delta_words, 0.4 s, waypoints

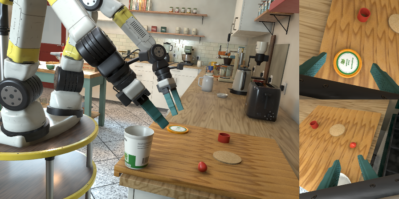R 47 215 679, 67 72 20, 30 -2 -95, 44. L 147 286 1066, 44 87 -21, -32 -6 -94, 110. Camera 393, 2 23 97, 100 -9 0

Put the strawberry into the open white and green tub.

R right 137 down 88 away 20 tipnear 4 tipleft 16 L right 11 down 20 near 9 tipaway 4 ccw 3 tipleft 2
